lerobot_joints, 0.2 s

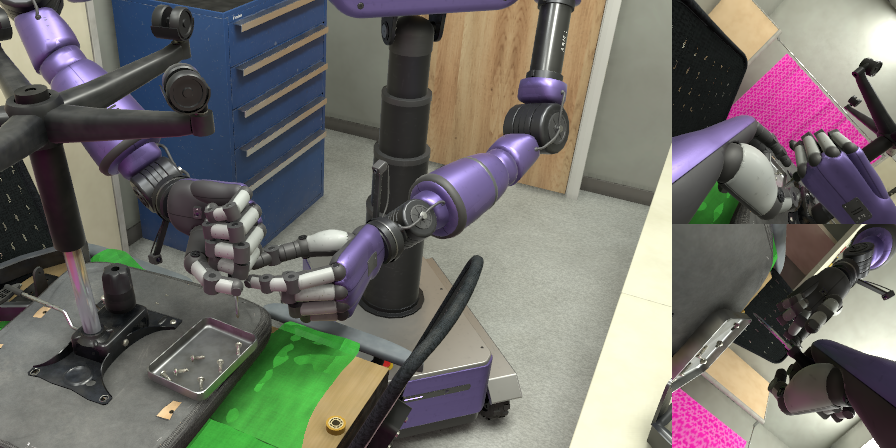R joints 2 81 -50 113 -97 -47 64, 683 -596 928, 95 -30 11, 31 95 -3, 0, tips 61 113 179, 36 74 111, 10 70 112, -17 66 102, -39 65 96. L joints 29 -12 -65 64 -27 1 133, 588 -503 852, -18 -98 -8, -98 18 -1, 25, tips 26 -46 217, 36 -118 220, 3 -76 130, -18 -71 115, -37 -69 104. Torso joints 507. Camera 1647 -705 1605, -81 26 -52, 29 96 2
{"right_j1.pos": 2.0, "right_j2.pos": 80.9, "right_j3.pos": -49.5, "right_j4.pos": 112.7, "right_j5.pos": -96.6, "right_j6.pos": -47.3, "right_j7.pos": 63.7, "right_grip.pos": 0, "right_thumb_x.pos": 61.1, "right_thumb_y.pos": 113.4, "right_thumb_z.pos": 178.7, "right_index_x.pos": 36.2, "right_index_y.pos": 73.5, "right_index_z.pos": 111.1, "right_middle_x.pos": 9.6, "right_middle_y.pos": 70.1, "right_middle_z.pos": 112.0, "right_ring_x.pos": -17.0, "right_ring_y.pos": 65.6, "right_ring_z.pos": 102.2, "right_little_x.pos": -38.5, "right_little_y.pos": 65.1, "right_little_z.pos": 95.6, "left_j1.pos": 28.9, "left_j2.pos": -11.8, "left_j3.pos": -65.1, "left_j4.pos": 63.6, "left_j5.pos": -27.5, "left_j6.pos": 1.2, "left_j7.pos": 133.1, "left_grip.pos": 15, "left_thumb_x.pos": 26.1, "left_thumb_y.pos": -45.6, "left_thumb_z.pos": 217.4, "left_index_x.pos": 35.6, "left_index_y.pos": -118.2, "left_index_z.pos": 219.7, "left_middle_x.pos": 3.4, "left_middle_y.pos": -75.7, "left_middle_z.pos": 129.8, "left_ring_x.pos": -17.7, "left_ring_y.pos": -70.7, "left_ring_z.pos": 115.5, "left_little_x.pos": -37.4, "left_little_y.pos": -68.8, "left_little_z.pos": 104.0, "t1.pos": 506.6}

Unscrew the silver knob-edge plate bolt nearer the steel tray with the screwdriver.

{"right_j1.pos": 2.2, "right_j2.pos": 80.6, "right_j3.pos": -49.6, "right_j4.pos": 112.4, "right_j5.pos": -98.1, "right_j6.pos": -46.6, "right_j7.pos": 65.2, "right_grip.pos": 0, "right_thumb_x.pos": 60.6, "right_thumb_y.pos": 114.6, "right_thumb_z.pos": 178.0, "right_index_x.pos": 36.5, "right_index_y.pos": 73.5, "right_index_z.pos": 111.1, "right_middle_x.pos": 9.6, "right_middle_y.pos": 70.3, "right_middle_z.pos": 111.8, "right_ring_x.pos": -17.0, "right_ring_y.pos": 65.5, "right_ring_z.pos": 102.1, "right_little_x.pos": -37.9, "right_little_y.pos": 66.0, "right_little_z.pos": 95.0, "left_j1.pos": 27.8, "left_j2.pos": -12.3, "left_j3.pos": -64.1, "left_j4.pos": 63.6, "left_j5.pos": -27.7, "left_j6.pos": 1.2, "left_j7.pos": 132.6, "left_grip.pos": 15, "left_thumb_x.pos": 26.0, "left_thumb_y.pos": -45.9, "left_thumb_z.pos": 217.3, "left_index_x.pos": 34.2, "left_index_y.pos": -117.9, "left_index_z.pos": 219.6, "left_middle_x.pos": 2.5, "left_middle_y.pos": -76.1, "left_middle_z.pos": 130.5, "left_ring_x.pos": -17.7, "left_ring_y.pos": -70.7, "left_ring_z.pos": 115.4, "left_little_x.pos": -36.9, "left_little_y.pos": -68.8, "left_little_z.pos": 104.0, "t1.pos": 506.7}
